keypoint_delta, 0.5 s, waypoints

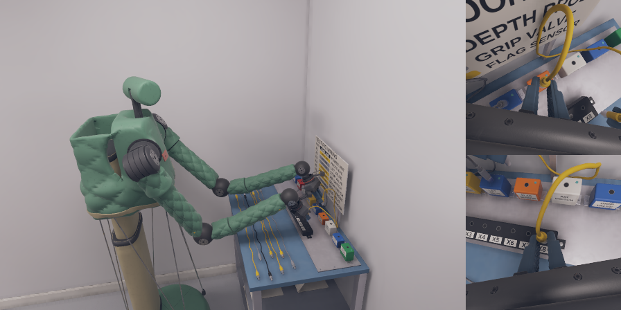R 327 1011 1322, 50 82 28, 49 0 -87, 13. L 433 981 1431, 48 82 -32, -56 1 -83, 14. Base. Camera 1135, -3 42 91, 100 7 0

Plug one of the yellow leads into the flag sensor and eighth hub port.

R508539508505499490493499513 L512553494501500504487500480 B500500500
